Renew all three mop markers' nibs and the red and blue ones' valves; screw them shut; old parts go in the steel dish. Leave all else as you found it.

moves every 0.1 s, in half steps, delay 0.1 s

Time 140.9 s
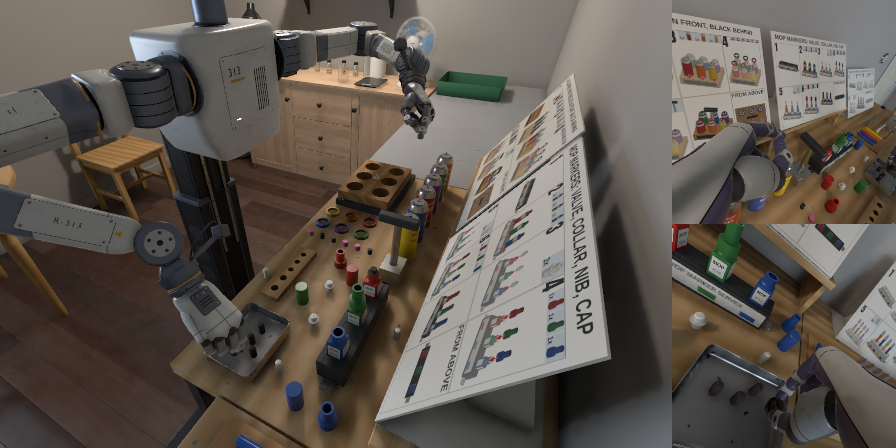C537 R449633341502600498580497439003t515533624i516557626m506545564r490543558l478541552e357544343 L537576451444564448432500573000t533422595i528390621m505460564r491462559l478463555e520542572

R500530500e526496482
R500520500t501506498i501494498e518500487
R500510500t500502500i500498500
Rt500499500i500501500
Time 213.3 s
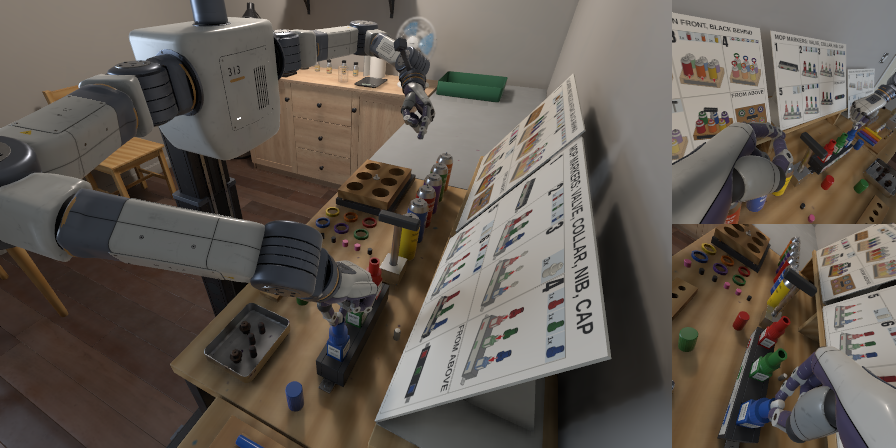C537 R498609340499600498567502574001t515534625i516556625m507545565r490542557l478541552e406543327 L537576451444564448432500574000t533422595i528390621m505460564r491462559l478463555e520542572

Rt500499500i500501500
R500502500500500500500t500497500i500503500
Rt500495500i499505500
R500498500500500500500t500492500i499511500m500500502r500500503l500500502
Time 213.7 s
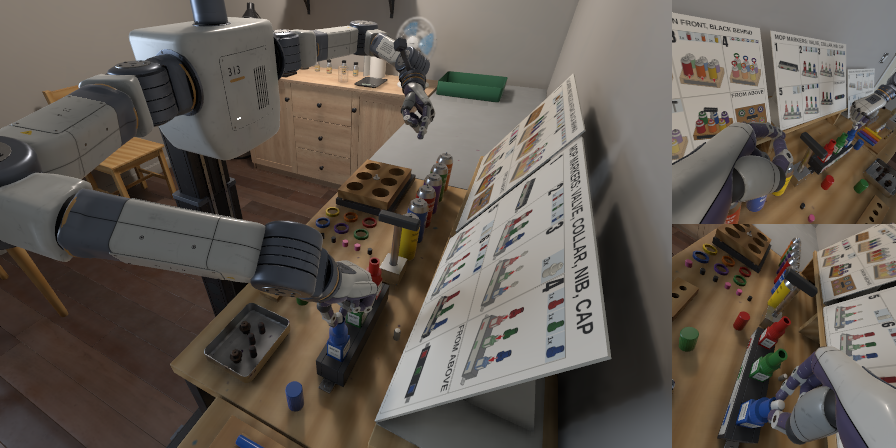C537 R498610340499600498567502574005t515532625i516558625m507545565r490542557l478541552e406543327 L537576451444564448432500574000t533422595i528390621m505460564r491462559l478463555e520542572

R503482500500498500500t500495500i499511500m500497505r500499504l500499503
R508466504497496500500i499510500m500498505
R531468520492488496500t500501500i500501500m500500503
R557486536489480491500i500498500m500500502r500500502l500500502
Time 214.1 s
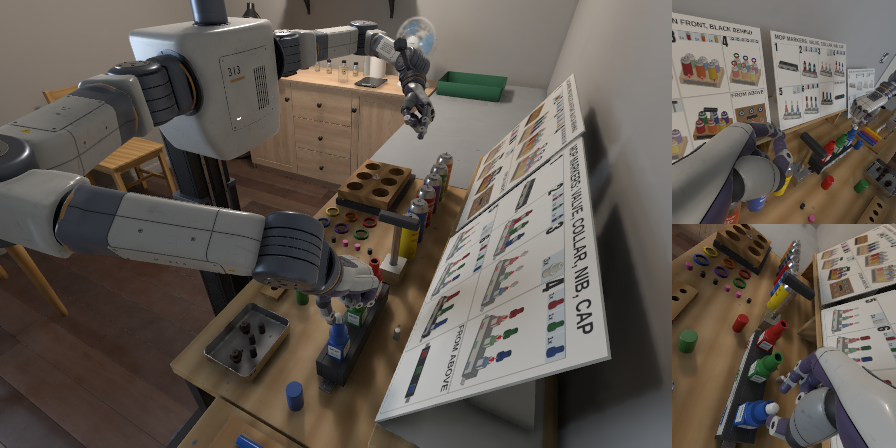C537 R499606340499600497566503575015t515526625i515570625m507543569r490541561l478540555e406542327 L537576451444564448432500574000t533422595i528390621m505460564r491462559l478463555e520542572

R584520551485468486500i500497500m500500502e583504503
R594552554480458482500m500500502r500500502e595512510
R586578550481456479500m500500502r500500502l500500502e595528514
R567588536483462480500m500500502e572538516
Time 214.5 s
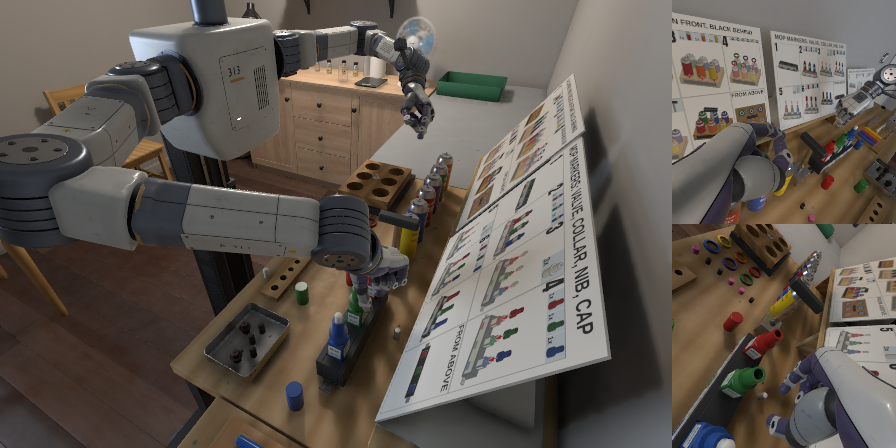C537 R515611349511599487547506588013t515527625i515567625m507543572r490541563l478540557e420542327 L537576451444564448432500573000t533422595i528390621m505460564r491462559l478463555e520542572

R541584520490476485500r500500502
R522570511494486492500m499501502r500499502l501499501
R513558505
R515554504
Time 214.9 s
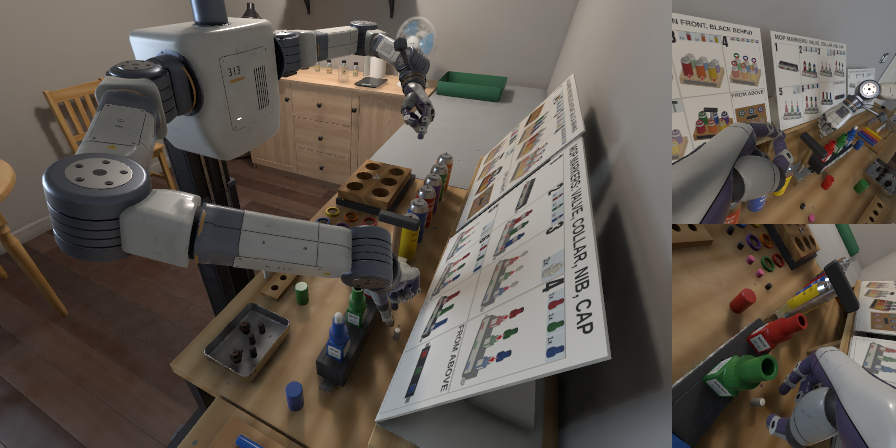C537 R523626353521596483534509594013t515527625i515567625m506543574r490540566l478539559e431550330 L537576451444564448432500574000t533422595i528390621m505460564r491462559l478463555e520542572

R515548504
R512540504
R507524503
hold
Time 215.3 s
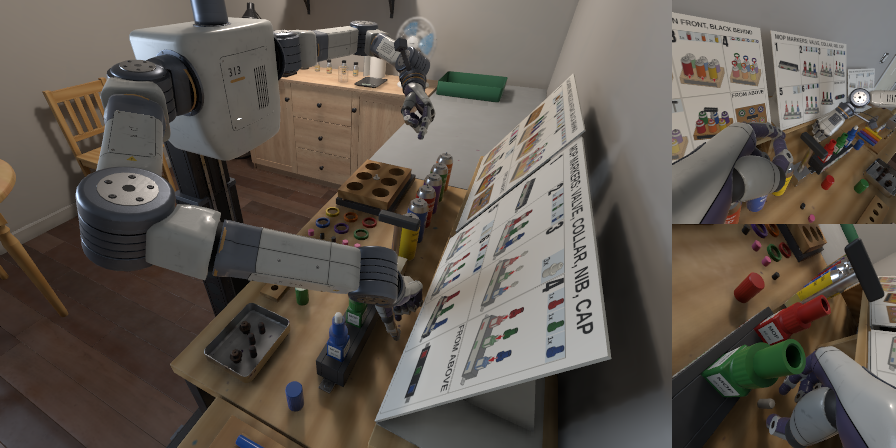C537 R526635354521596483534509594013t515527625i515567625m506543574r490540566l479539559e435555332 L537576451444564448432500574000t533422595i528390621m505460564r491462559l478463555e520542572

hold
hold
R500510500
R503520500
R503524500
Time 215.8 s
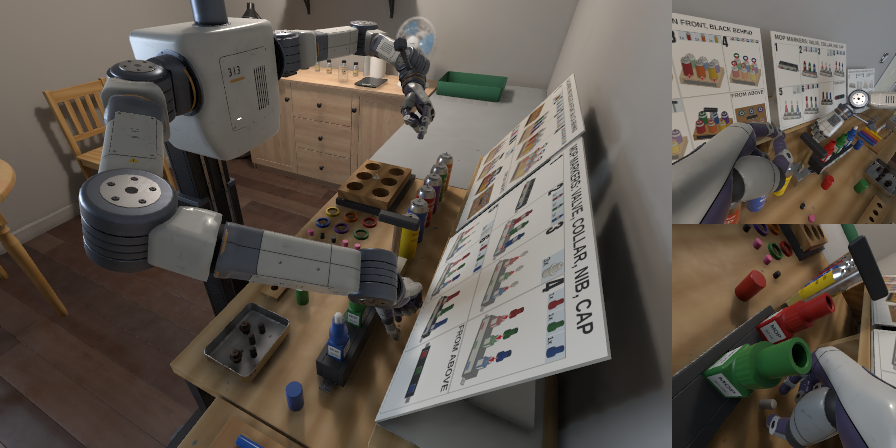C537 R526636354521596483534509594013t515527625i515567625m506543574r490540566l479539559e436556332 L537576451444564448432500574000t533422595i528390621m505460564r491462559l478463555e520542572

R506520501
R503514500
R503508500
hold
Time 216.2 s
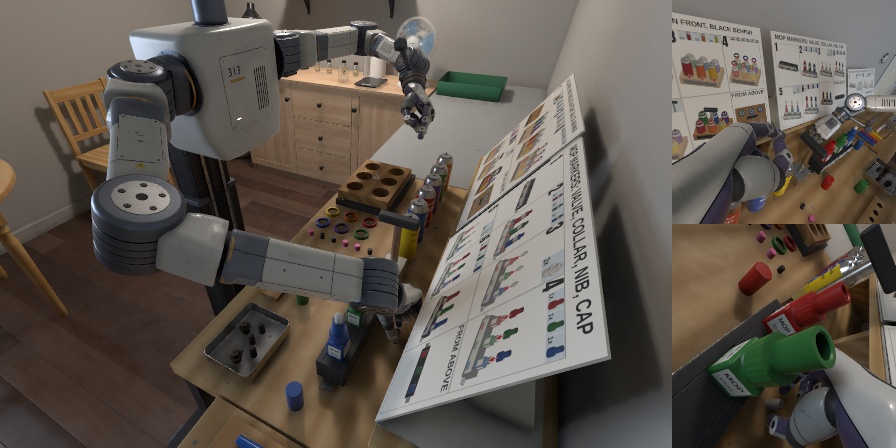C537 R527640354521596483534509594013t515527625i515567625m506543574r490540566l479539559e437559333 L537576451444564448432500573000t533422595i528390621m505460564r491462559l478463555e520542572

hold
hold
Rt500507499i500495500
R500500500
Ri500495500
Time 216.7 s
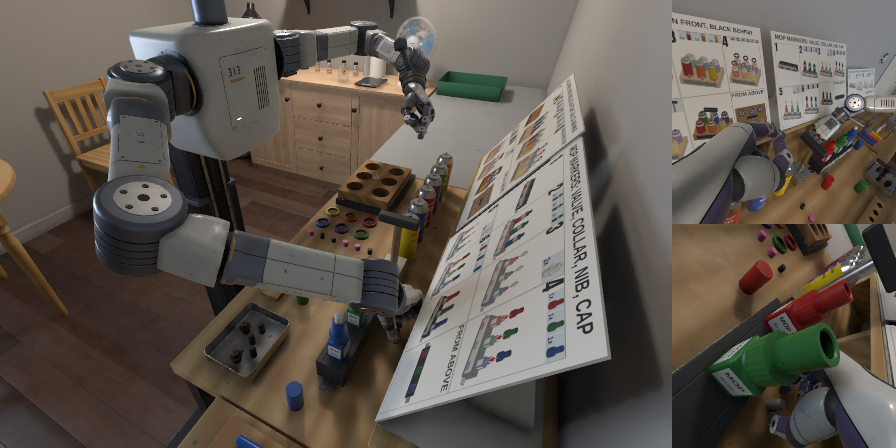C537 R527640354521596483534509594009t515530624i515565626m506543574r490540566l479539559e437559334 L537576451444564448432500574000t533422595i528390621m505460564r491462559l478463555e520542572

Rt500504500i501495500
Ri501495500
Rt500503500i501494500
Rt500501499i500497499
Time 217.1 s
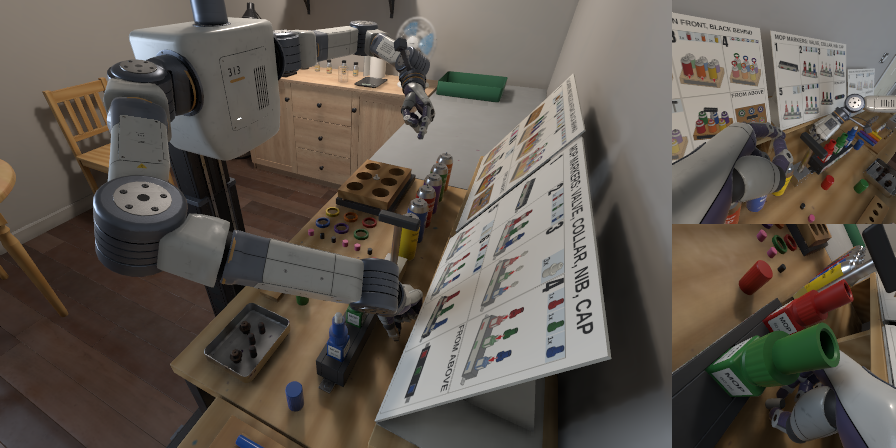C537 R527640354521596483534509594002t515534625i516560626m506544574r490540566l479539559e437559334 L537576451444564448432500574000t533422595i528390621m505460564r491462559l478463555e520542572

Rt501506498i501494498m500500497r500501498l500501498
R497492500t501507497i501494497r500500497l501500497e498488497
R492474499t501508498i501494498m500500497l501500497e487478492
R488454496m500500497r500500497l500500498e479470488
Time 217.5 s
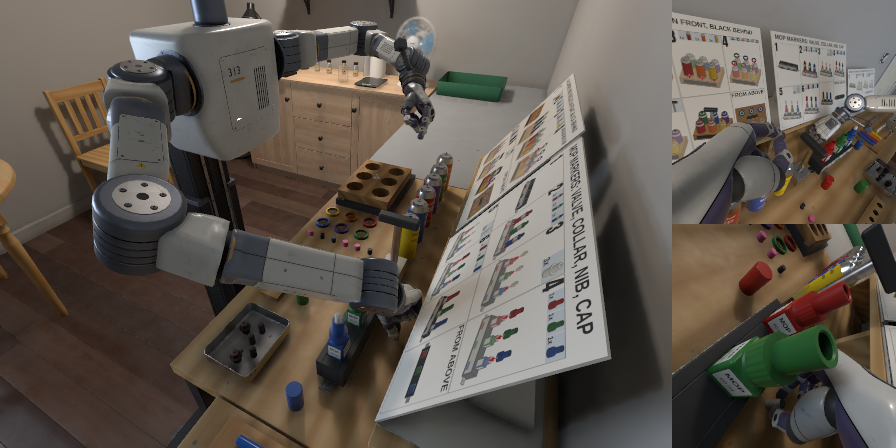C537 R527639354521596483534509594001t515535624i516558625m506544572r491540564l479539557e437558333 L537576451444564448432500573000t533422595i528390621m505460564r491462559l478463555e520542572

R484442494m500500497r500500497l500500498e474470487
R483436493i500493498m500500497l500500498e471466486
R481432494t500506499m500500497r499500497l500501498e474462487
R475422496
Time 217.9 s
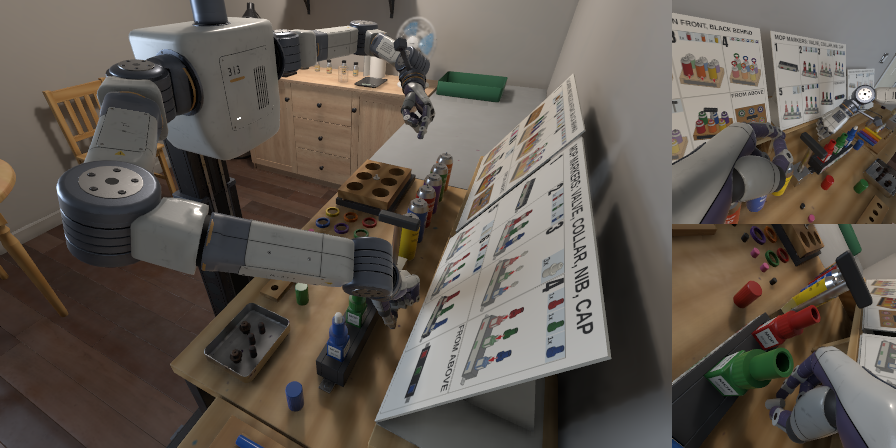C537 R523626353522596483534509594001t515536624i516559625m506544568r490540560l479539554e431551330 L537576451444564448432500573000t533422595i528390621m505460564r491462559l478463555e520542572

R464404498504500499500i501493498m500500497r500501498l500501499
R450394505506500498500
R434400517506500498500
R433432522506500498500r499501499l500501499e427474490
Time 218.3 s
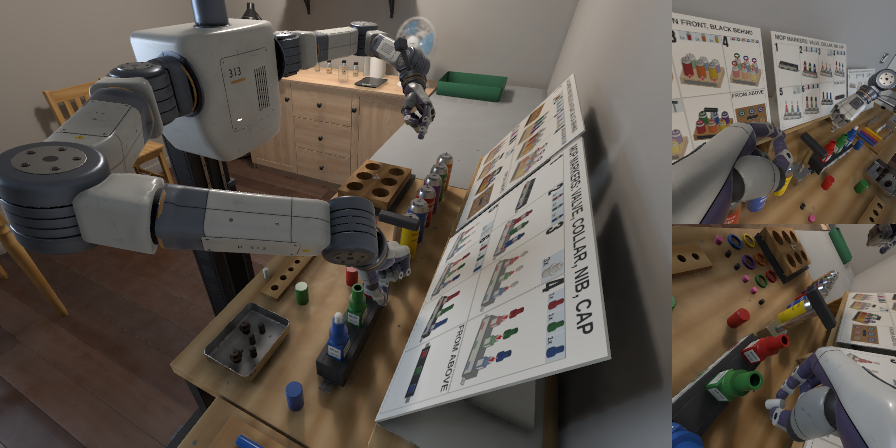C537 R516609353523596485534506594001t515536624i516558625m506544565r490541558l479540553e423545328 L537576451444564448432500574000t533422595i528390621m505460564r491462559l478463555e520542572

R447472522e447488493
R470502516e472498498
Re489502498
R498504501
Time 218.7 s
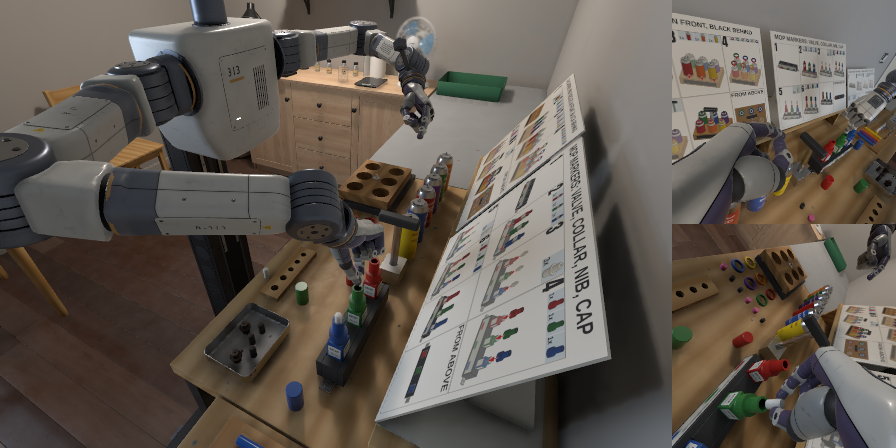C537 R506604357523596487534504594001t515536624i516558625m506544565r490541558l478541552e412542327 L537576451444564448432500573000t533422595i528390621m505460564r491462559l478463555e520542572

hold
hold
R499502498
R499504498
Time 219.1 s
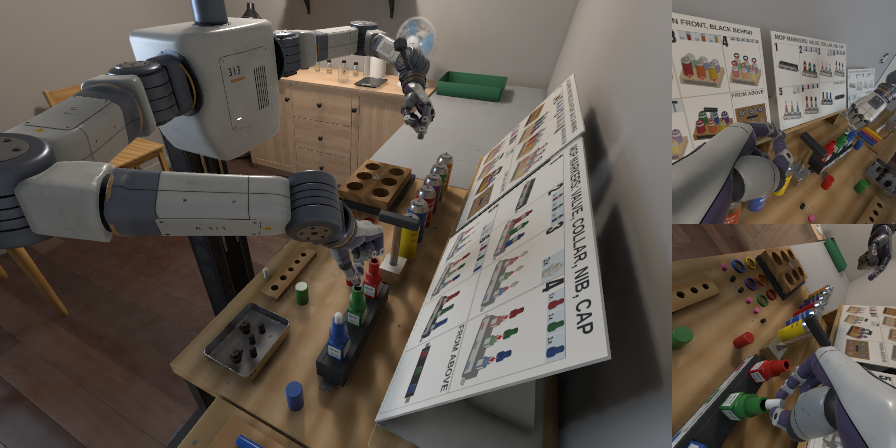C537 R506604357523596488534504594001t515536624i516558625m506544565r490542558l478541552e411542327 L537576451444564448432500574000t533422595i528390621m505460564r491462559l478463555e520542572

R500510500
R500516500
R500520500
R500520500
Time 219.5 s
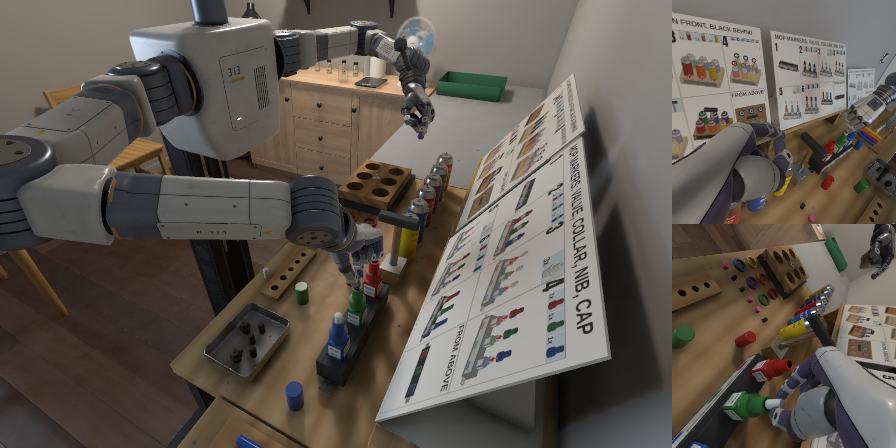C537 R506606357523596488534504594001t515536624i516558625m506544565r490542558l478541552e411542327 L537576451444564448432500574000t533422595i528390621m505460564r491462559l478463555e520542572

R500518500
R500514500
hold
hold
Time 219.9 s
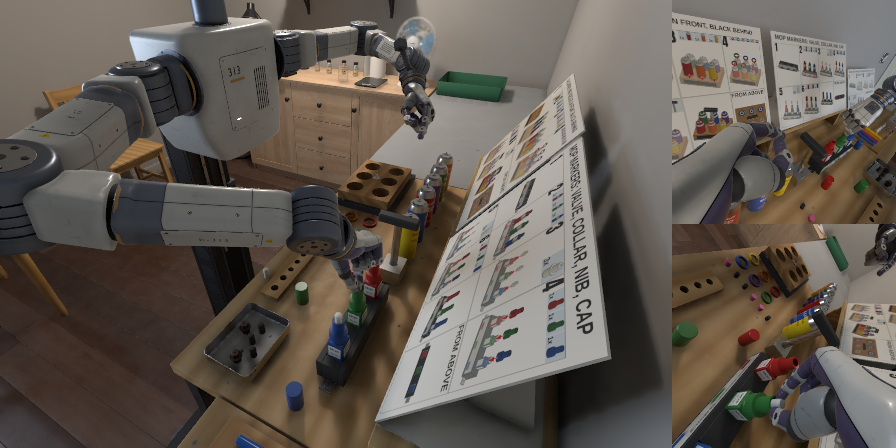C537 R506609357523596488534504594001t515536624i516558625m506544565r490542558l478541552e412544327 L537576451444564448432500574000t533422595i528390621m505460564r491462559l478463555e520542572

hold
Rt500503499i500497499
R500502500500498500500t500501500i500499500
Rt500498500i500502500
R500500500500500500500t500496500i499504500
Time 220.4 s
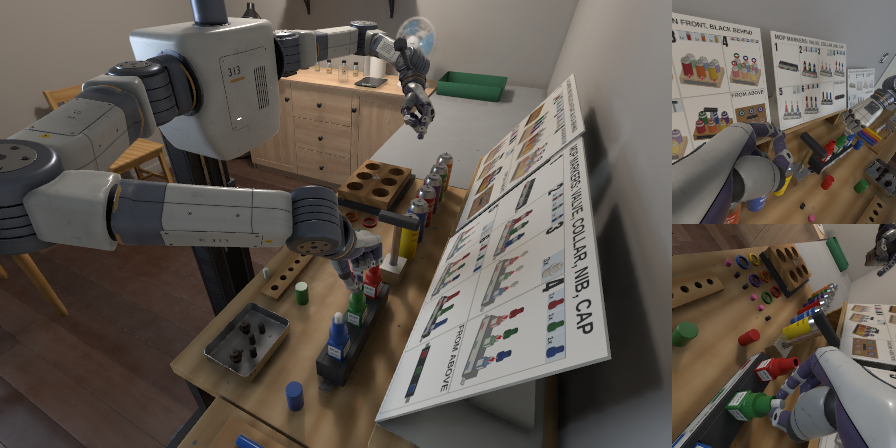C537 R506609357523596488533504594002t515534625i516559626m506544565r490542558l478541552e412544327 L537576451444564448432500574000t533422595i528390621m505460564r491462559l478463555e520542572

Rt500492500i499509500m500500502r500500502l500500502
R500498500500500500500i499509500m500499505r501498503l500499504
R500484500t500496500i500505500m500500504r501497504
R497472502i500501500m500501504r500498503l501498503
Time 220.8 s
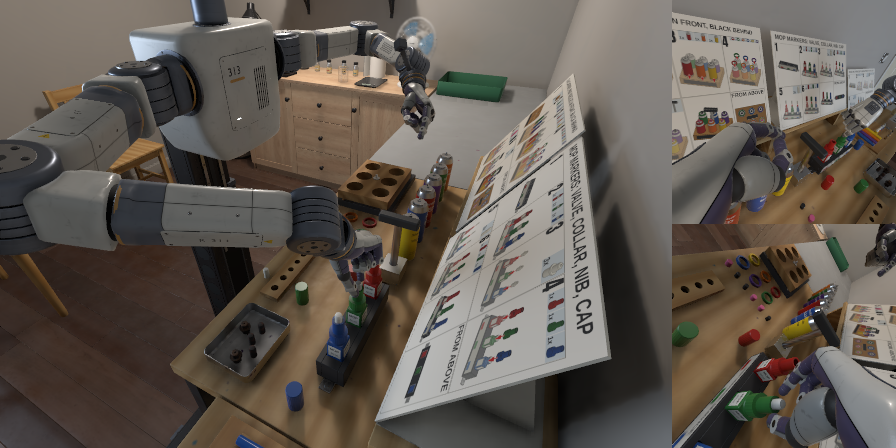C537 R506609357523596488534504594013t515527625i515567625m506543569r490540560l478541555e412544327 L537576451444564448432500574000t533422595i528390621m505460564r491462559l478463555e520542572

R483478514501500502500i500499500m500501503l501499503
R463498528502500503500m500500502r500500502l501499503
R442522546505500507500m500500502e463500499
R424538558506500508500m500500502r500501501e457502501
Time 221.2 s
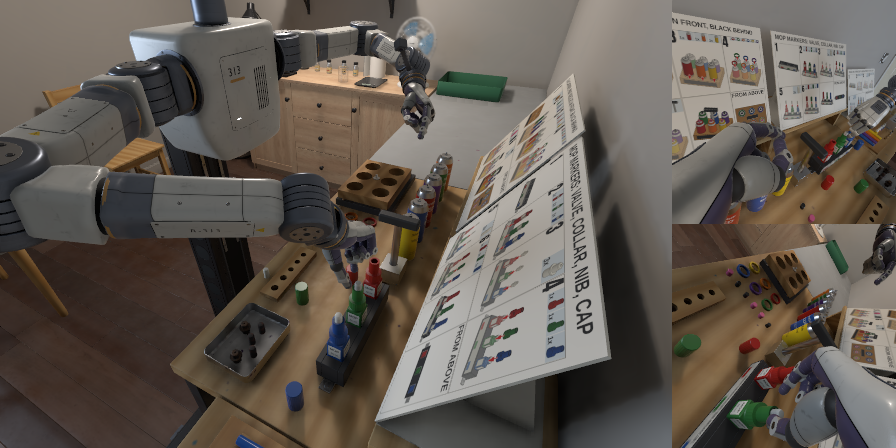C537 R502607361522597489533503594014t515527625i515568626m506544572r490539564l479539559e409543327 L537576451444564448432500574000t533422595i528390621m505460564r491462559l478463555e520542572

R413546568506500513500r500501501e455506502
R410552570506500513500m500500502r500501501e458508503
R410554570508502514500r500501501
R410556570508502514500r500501501
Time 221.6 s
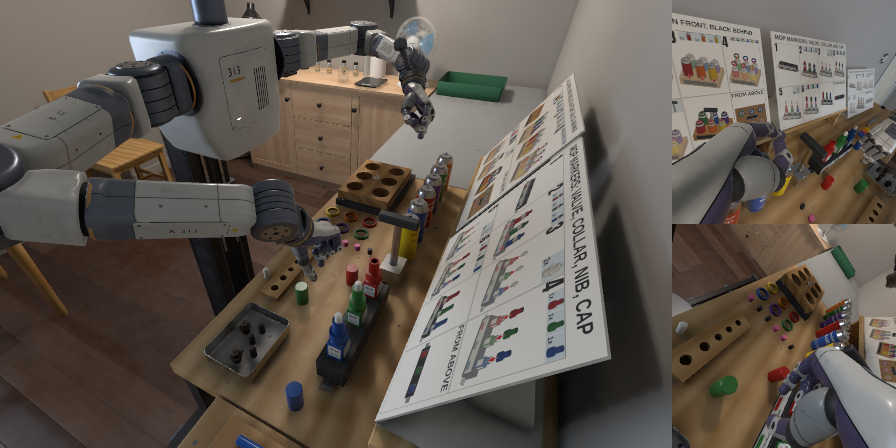C537 R485616374515599492533502594014t515527625i515567626m506544574r490540565l479539559e401544327 L537576451444564448432500574000t533422595i528390621m505460564r491462559l478463555e520542572

R410556570508500514500
R412556569506500513500
R413554568506500513500
R418552564508500511500
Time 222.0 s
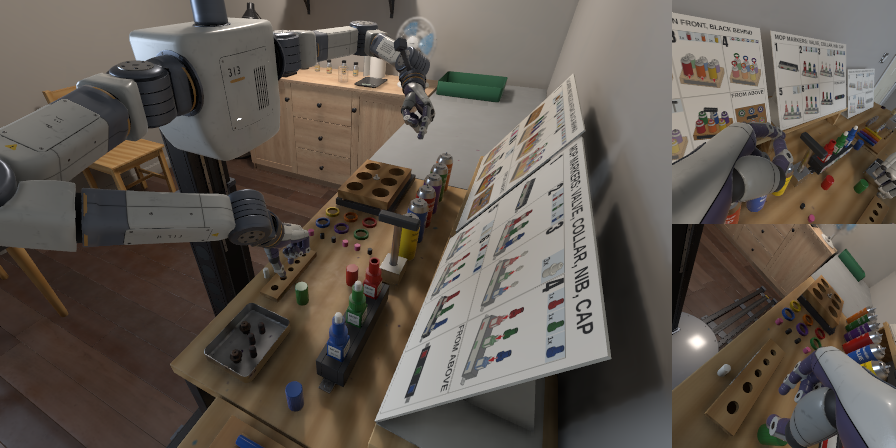C537 R467627388506600497534501594014t515527625i515567626m506544574r490540566l479539559e395547328 L537576451444564448432500573000t533422595i528390621m505460564r491462559l478463555e520542572

R433542554506500508500
R451532539503500505500
R473518521
R489508508501500502500
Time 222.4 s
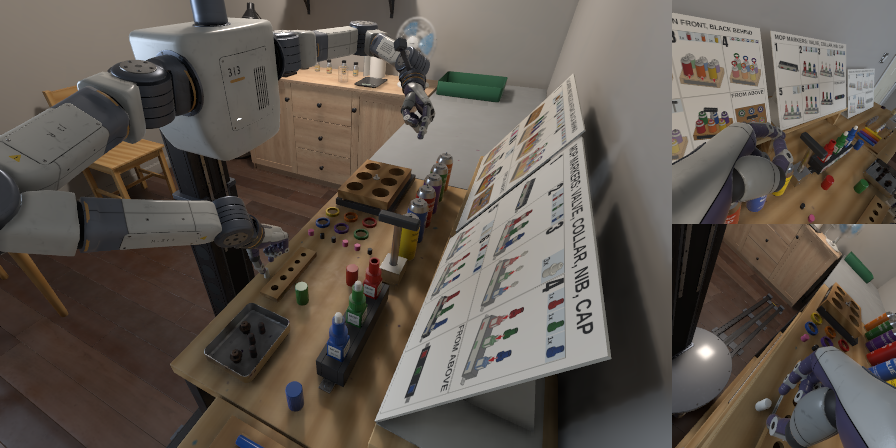C537 R455635397501600500534500594014t515527625i515567626m506544574r490540566l479539559e392550329 L537576451444564448432500573000t533422595i528390621m505460564r491462559l478463555e520542572

R498500501
hold
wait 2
R500510500
R501520502e515502497
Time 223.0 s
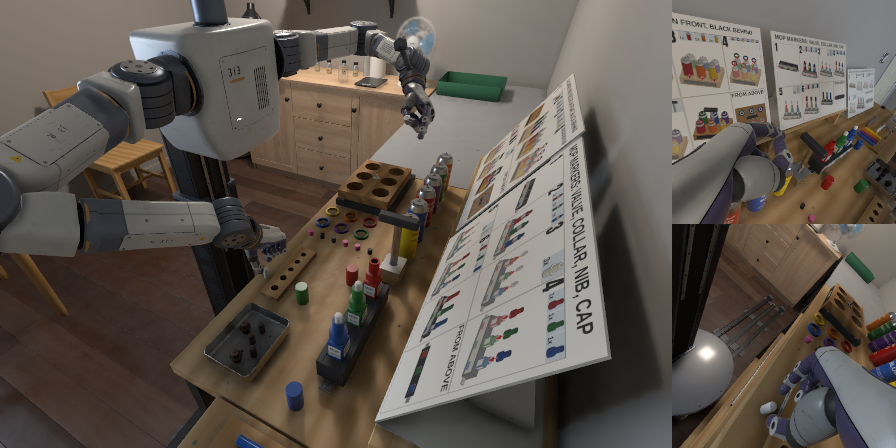C537 R454635398500600500534500594014t515527625i515567626m506544574r490540566l479539559e391551329 L537576451444564448432500574000t533422595i528390621m505460564r491462559l478463555e520542572

R501526502
R502522499
R500516500
R500508500t500506500i500495500
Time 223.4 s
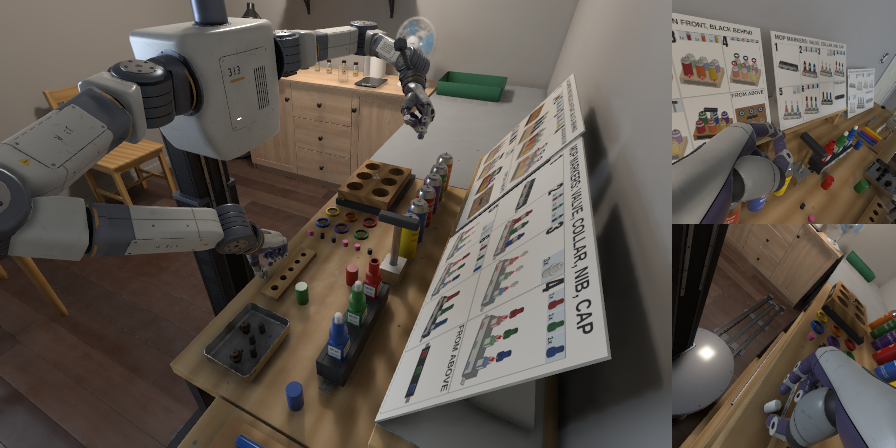C537 R454639398500600500534500594014t515527625i515567626m506544574r490540566l479539559e394551328 L537576451444564448432500573000t533422595i528390621m505460564r491462559l478463555e520542572

hold
Rt500506500i500494500
Rt500505500i500494500
Rt500505500i501494500
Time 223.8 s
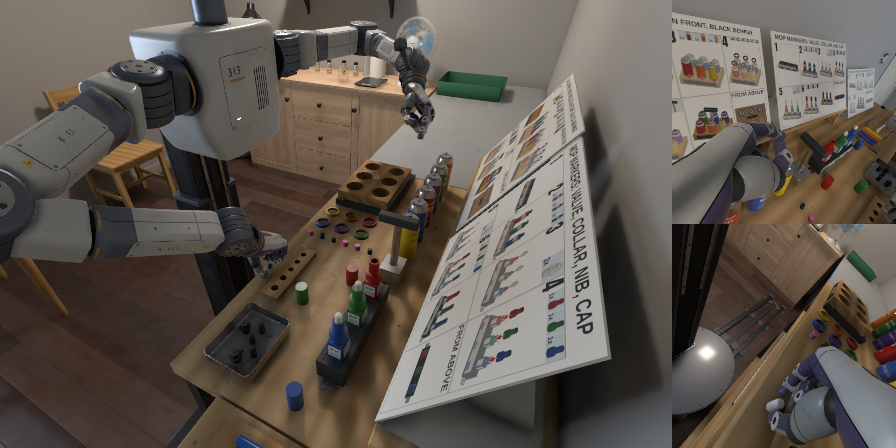C537 R454640398500600500534500594006t515532625i515562626m506544575r490540566l479539559e395552328 L537576451444564448432500574000t533422595i528390621m505460564r491462559l478463555e520542572

Rt500506500i501494500
Rt501504498i501496498m500500499
Rt501508497i501492497m500500497r500500498l500500498
R500498500r500500497
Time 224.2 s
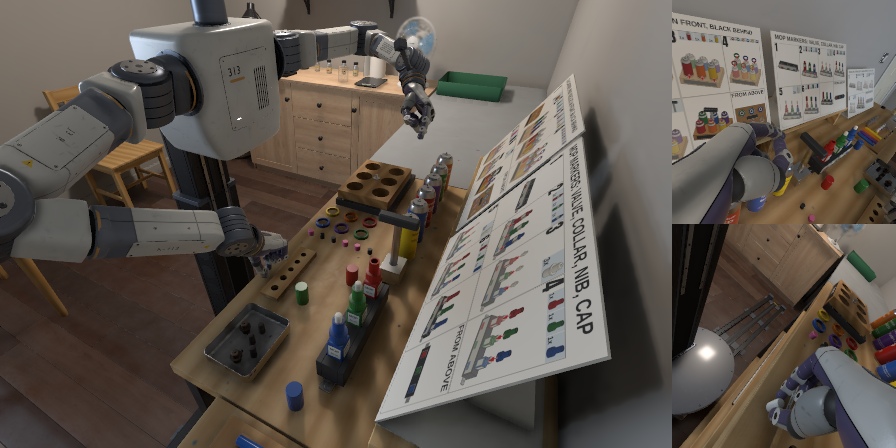C537 R454640398500600500534500594001t515535625i516559626m506544574r490540566l479539559e395552328 L537576451444564448432500574000t533422595i528390621m505460564r491462559l478463555e520542572

R504484499t501509498i501492498m500500497l501500497
R512464496m500500497r500500497
R539448485m500500497r500500497l501501497
R566440476
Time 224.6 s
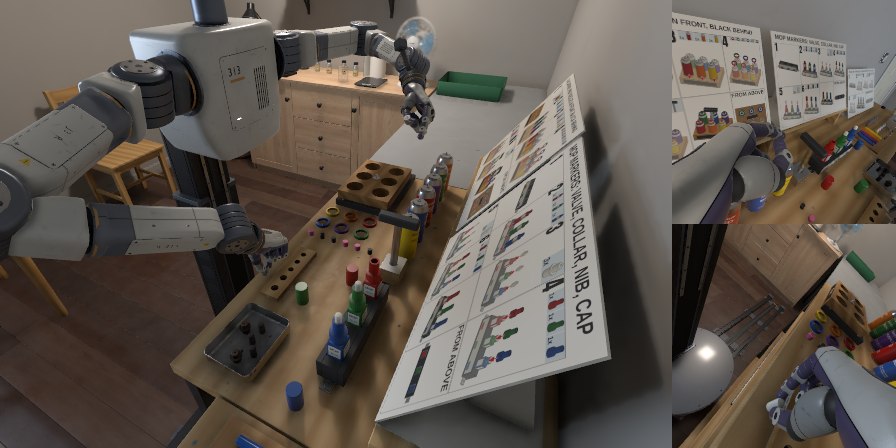C537 R455637398500600500534500594000t515536625i516558626m506544570r491540562l479539556e394551328 L537576451444564448432500574000t533422595i528390621m505460564r491462559l478463555e520542572

R595436465m500500497r499500497l500500498
R611432459m500500497r499501498l500501498e568478492
R620430455e576476493
R622432454m500500497r500501499l500501499e581476497
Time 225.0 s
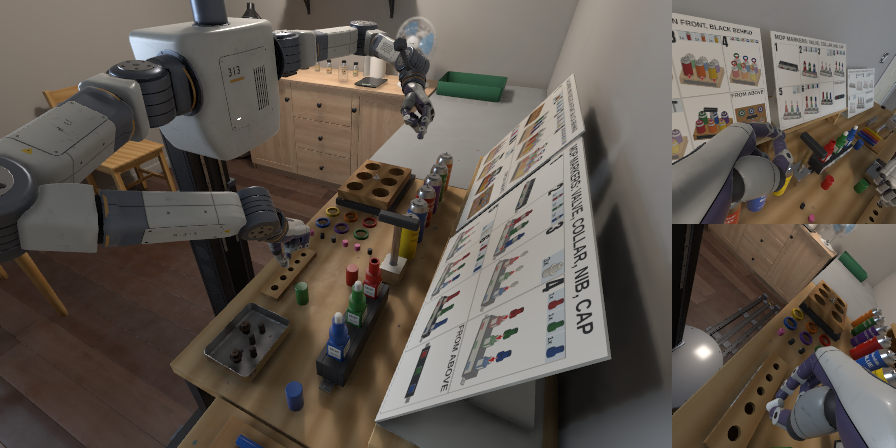C537 R471625392500600500534500594000t515536625i516558626m506544567r490540559l479540553e402548327 L537576451444564448432500573000t533422595i528390621m505460564r491462559l478463555e520542572

R620436455e582480502
R622438454
R623442456r500501499
R617448458
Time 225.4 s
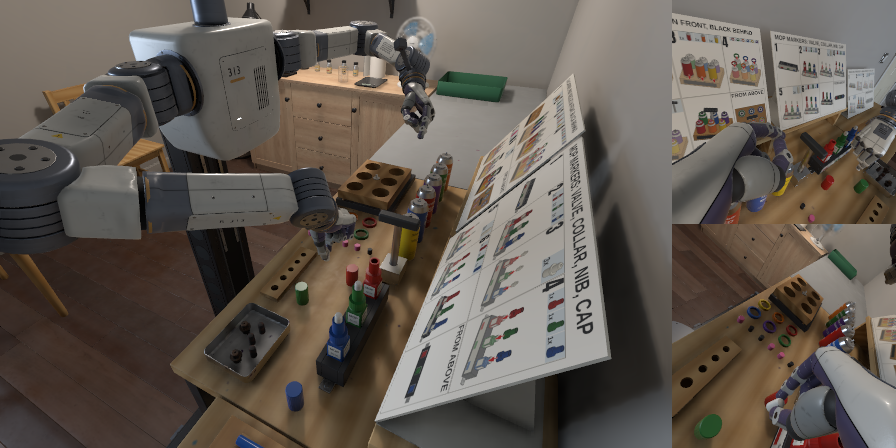C537 R495612383500600500534500594000t515536625i516558626m507544564r490541558l479541553e418544327 L537576451444564448432500574000t533422595i528390621m505460564r491462559l478463555e520542572

R595464465502500499500e572492516
R569482474e552492512
R537494486e530496508
hold
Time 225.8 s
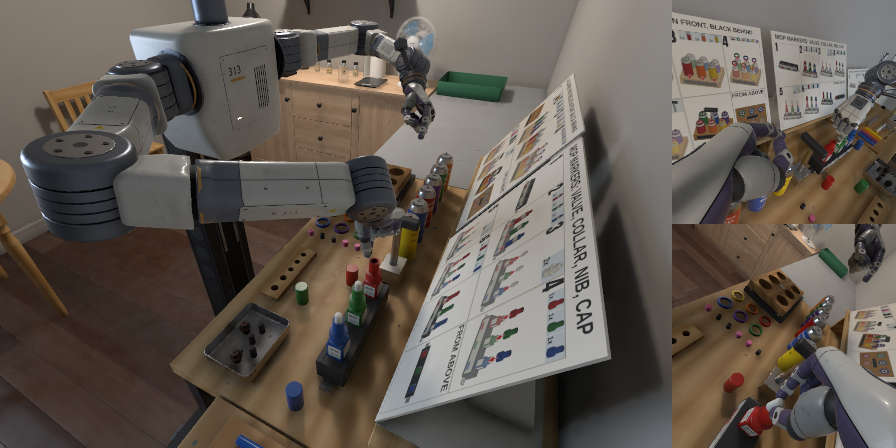C537 R514604376500600502534499594000t515536625i516558626m507544564r490542557l479541552e432542330 L537576451444564448432500574000t533422595i528390621m505460564r491462559l478463555e520542572

hold
hold
hold
R502504499
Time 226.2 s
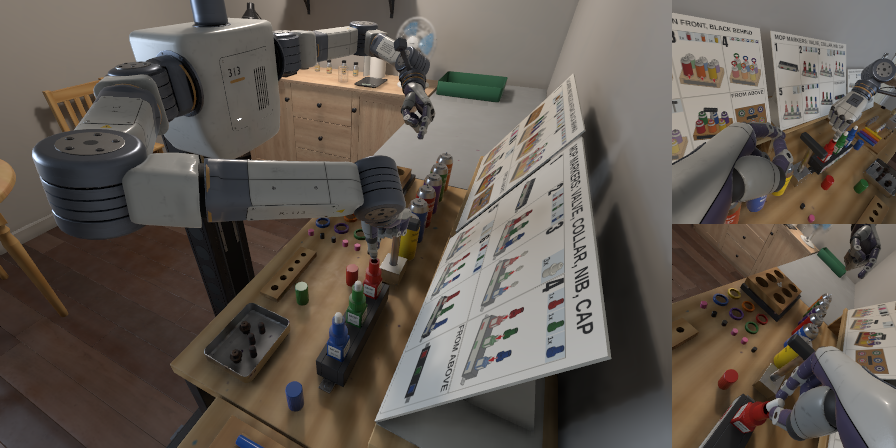C537 R516604375500600501534499594000t515536625i516558626m507544564r490542557l479541552e434542330 L537576451444564448432500574000t533422595i528390621m505460564r491462559l478463555e520542572

R503506498
R503510498
R502514499
R500520500
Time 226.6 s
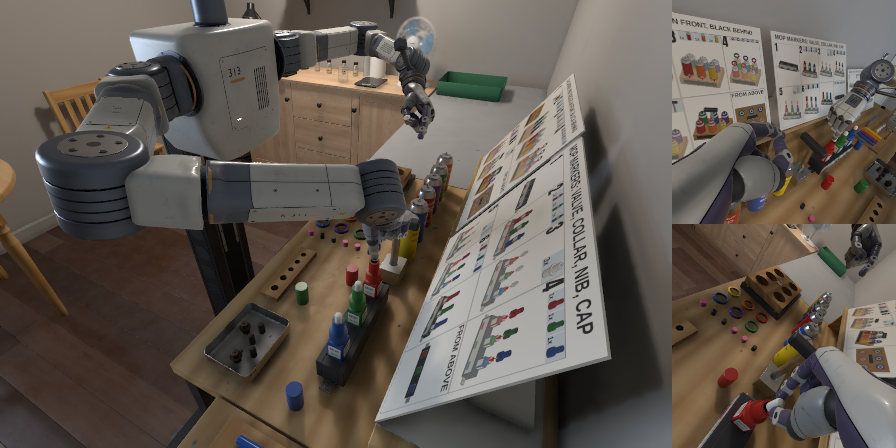C537 R516605375500600501534499594000t515536625i516558626m507544564r490542557l479541552e434543331 L537576451444564448432500574000t533422595i528390621m505460564r491462559l478463555e520542572

R500522500
R500518500
R500514500
hold
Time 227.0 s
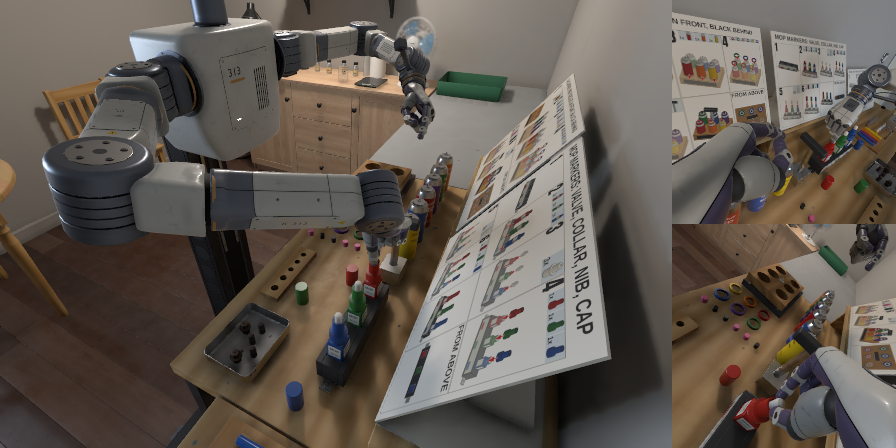C537 R516609375500600501534499594000t515536625i516558626m507544564r490542557l479541552e434544331 L537576451444564448432500573000t533422595i528390621m505460564r491462559l478463555e520542572

hold
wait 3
Rt500504499i500496499
Rt500499500i500499500
Rt500498500i500502500
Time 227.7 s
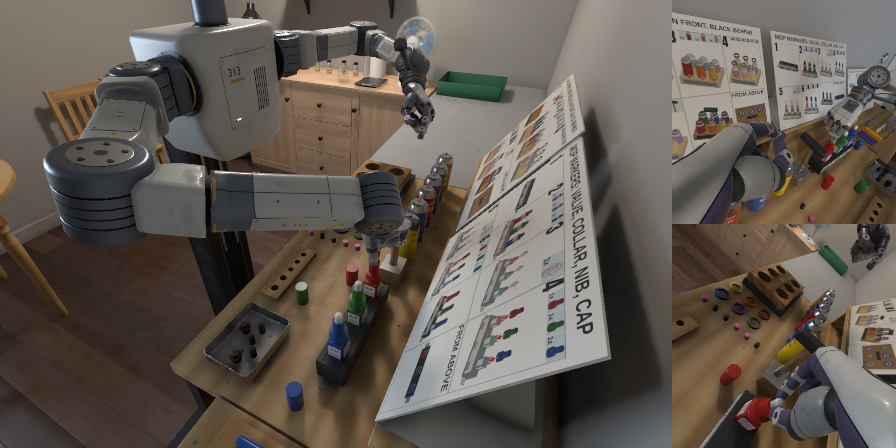C537 R516609375501600501534499594001t515536625i516558626m507544564r490542557l479541552e434545331 L537576451444564448432500573000t533422595i528390621m505460564r491462559l478463555e520542572

Rt500496500i499504500
Rt500491499i499510499m500500502r500500502l500500502
R500498500i499510499m500498504l500500503
R500490500t500496500i500506500m500499507r500498506l500499503
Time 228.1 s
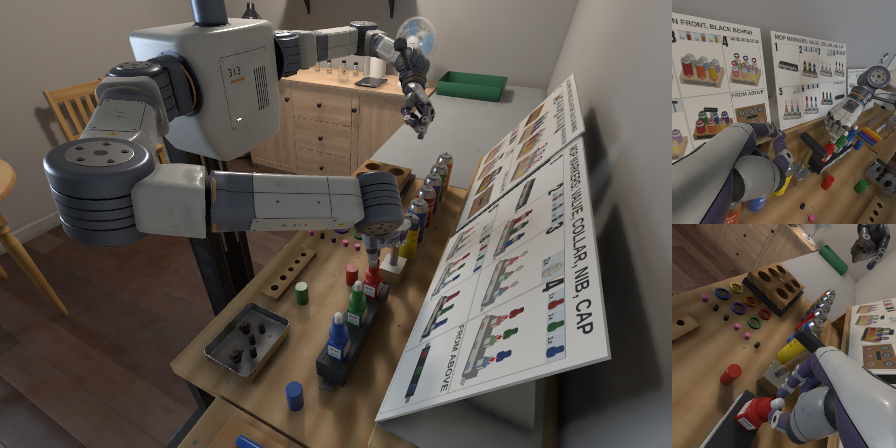C537 R516610375500600501534499594008t515530625i515563626m507544565r490542558l479541553e434545331 L537576451444564448432500574000t533422595i528390621m505460564r491462559l478463555e520542572

R500480500i500501500r500499505l500500503
R500470500t500501500i500498500m500501504r500499505l500500502
R500464500m500500502r500500502l500500502
R500462500m500500502r500500502
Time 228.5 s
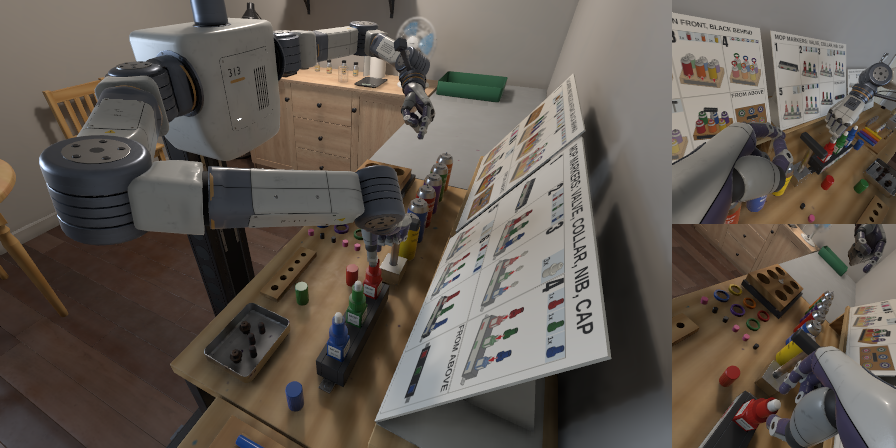C537 R516607375500600501534499594014t515526625i515568625m507543571r490540564l478541557e434544331 L537576451444564448432500574000t533422595i528390621m505460564r491462559l478463555e520542572

R500470500m500500502
R500482500l500499501
hold
hold
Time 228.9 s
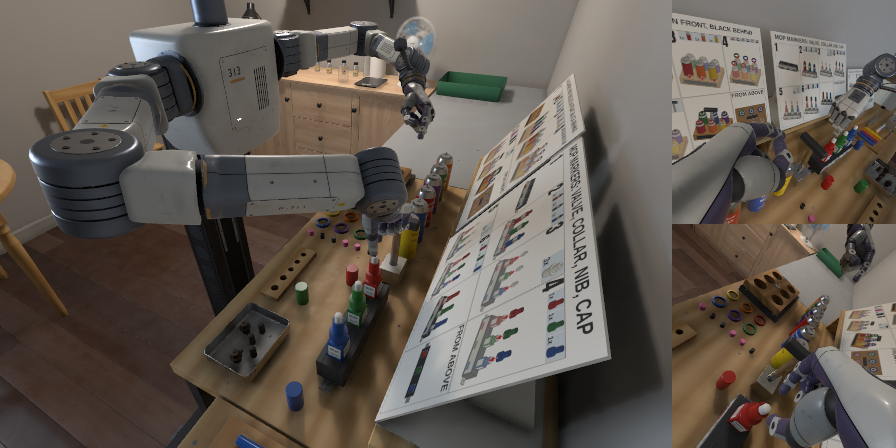C537 R516601375501600501534499594013t515527624i515567625m507543574r490540566l478540558e433542330 L537576451444564448432500574000t533422595i528390621m505460564r491462559l478463555e520542572

Rl501500501
hold
Rt500499500i500502500m499500501
Rt500491502i500510502m499501509
Rt500477502i501523502m498513534
Rt500471500i505531499m498544547
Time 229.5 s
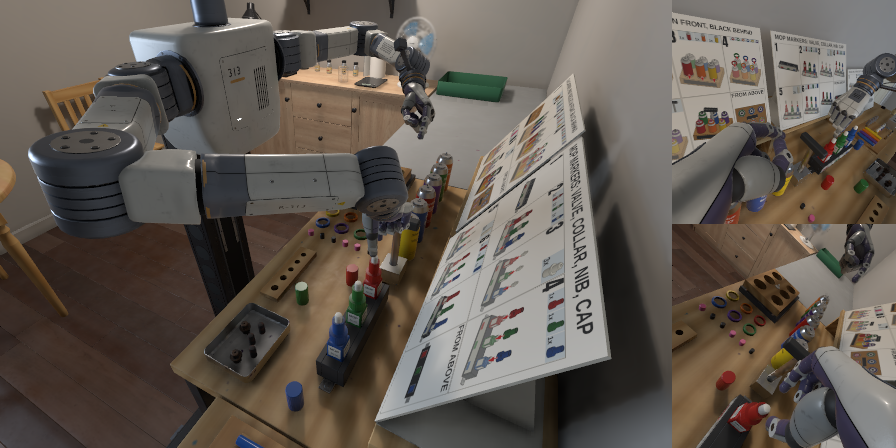C537 R516601375500600501534499594023t515521626i515575627m506543581r490540566l479539560e433542330 L537576451444564448432500574000t533422595i528390621m505460564r491462559l478463555e520542572

Rt500471497i505524498m499557537
Ri506515497m502541515
Ri505506499m502522501
Rm501510499
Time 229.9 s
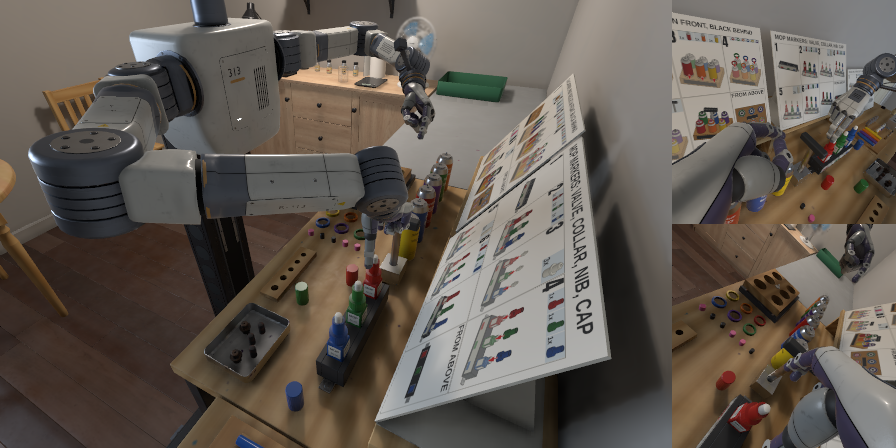C537 R516601375500600501534499594096t515489623i522605625m505598626r490540566l479539560e433542330 L537576451444564448432500574000t533422595i528390621m505460564r491462559l478463555e520542572

hold
Rt500504501i500497501m500497500
R496502508500502500500t500516501i500488500m500487500e494492499
R490506517500506500500t500516501i500489500m500487500
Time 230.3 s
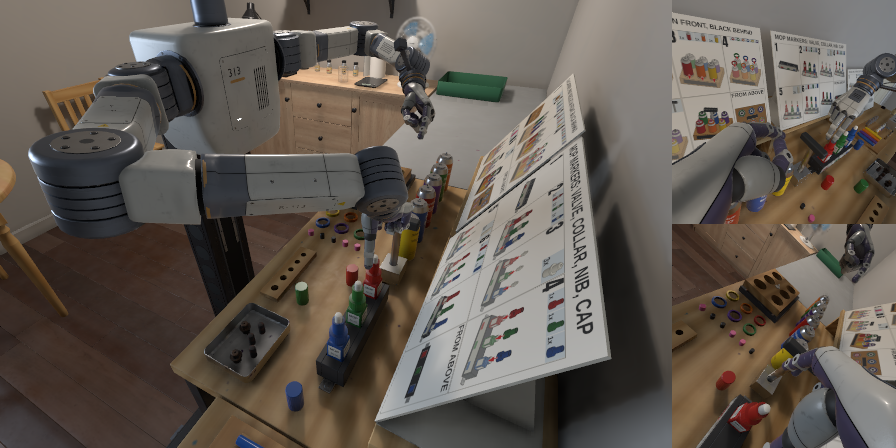C537 R516601375500600501534499594096t515491624i524602626m506602625r490540566l479539560e433542330 L537576451444564448432500574000t533422595i528390621m505460564r491462559l478463555e520542572

R481526533498518501500t500512500i500491499m500488500
R473550545498528501500t500512500i500490500m500488500
R466572556498540501500t500514500i500488500m500488500
R462586561499546498500t500513500i500488500m500488500e482504495
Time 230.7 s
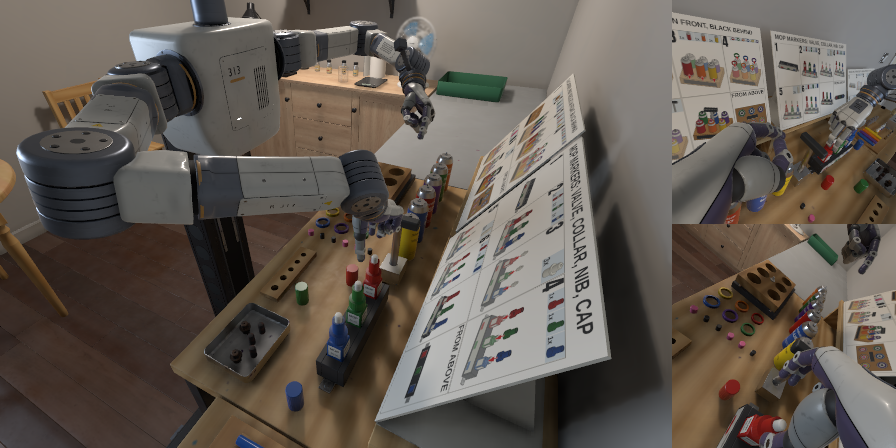C537 R512607382500600500546500589060t515510624i524586626m506585625r490540566l479539560e431541330 L537576451444564448432500574000t533422595i528390621m505460564r491462559l478463555e520542572

R463590560499548498500t500509500i500489500m500490500
R467588557502544499500t500501500i500498500m500498500r500500499
R478574545502534499500i500498500m500499500r499500500
R485558527502524499500t500500499i500498500m500499500
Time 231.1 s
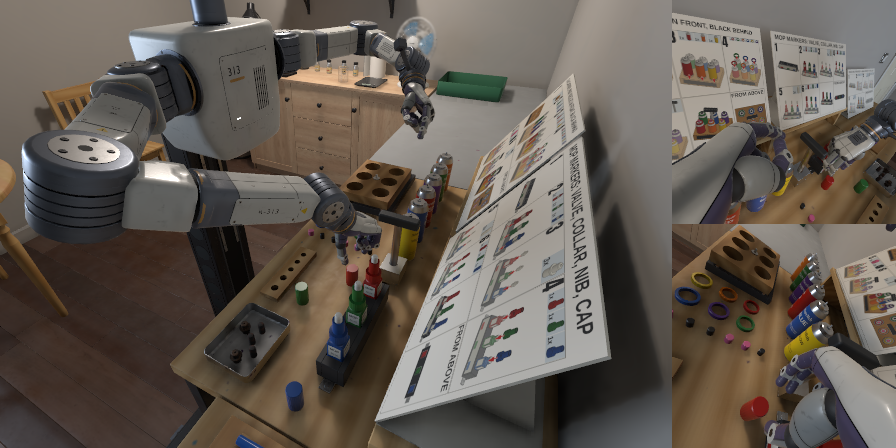C537 R505624393500600500571500571041t515519625i524576626m506576625r490540566l479539560e429543329 L537576451444564448432500574000t533422595i528390621m505460564r491462559l478463555e520542572

R494534512500514500500t501506499i500495499m500496499r500500498l500500498
R498516504t500501500i500499500m501500500r501500500l500499500
Rt500504500i500498500m500498500r500500499l500500499
Rt500499500i500501500m500501500r500500501l500500501
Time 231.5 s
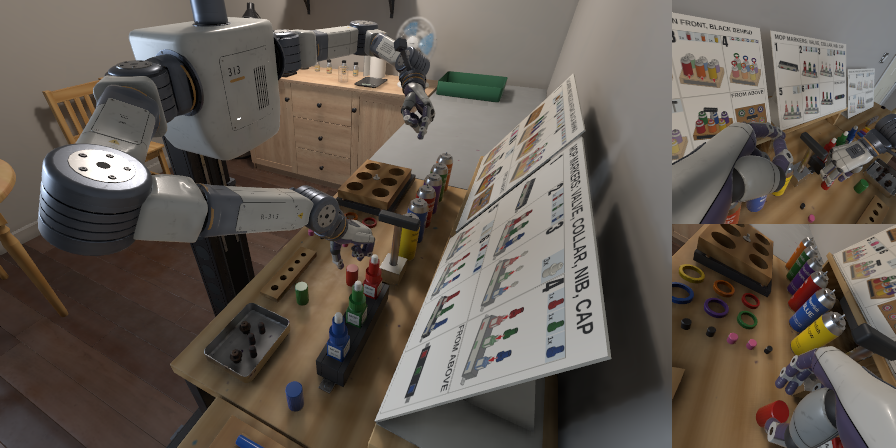C537 R504630395500600500576500565035t515522624i524572625m506573625r490540565l478539559e431547330 L537576451444564448432500574000t533422595i528390621m505460564r491462559l478463555e520542572

Rt500504500i500498500m500498500r500500499l501500500
Rt500499500i500500501m500499500r500500501l501500501
Ri500500501
R500504497i500501500
R503514493i500500499
R506524491
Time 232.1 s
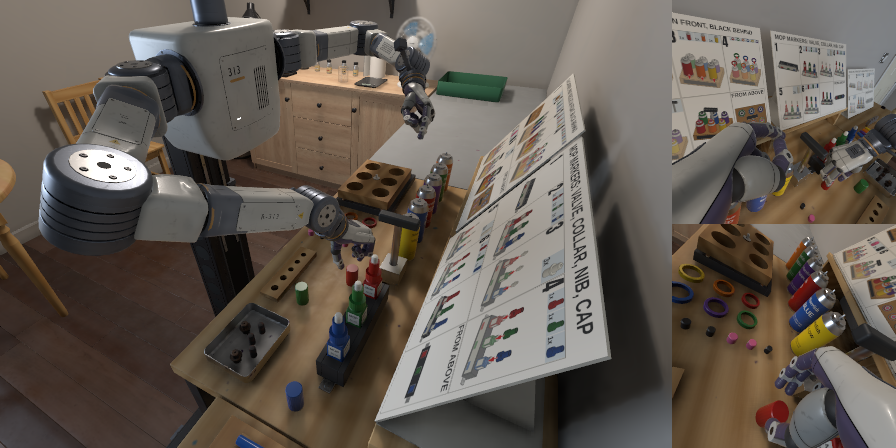C537 R504630395500600500576500565035t515522624i524572626m506572625r490540566l479539560e431547330 L537576451444564448432500574000t533422595i528390621m505460564r491462559l478463555e520542572

R508530490
R508530490
R504524492e509504503
R501516494
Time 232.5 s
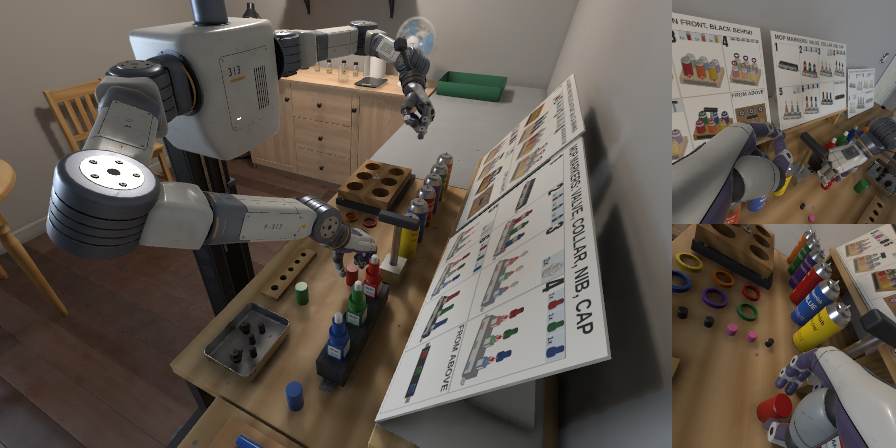C537 R506635393500600500576500565035t515522624i524572625m506572625r490540566l479539560e432549330 L537576451444564448432500573000t533422595i528390621m505460564r491462559l478463555e520542572

R503506498
R502502499t500504500i500496500m500496500
R500502500
Ri500496500m500496500
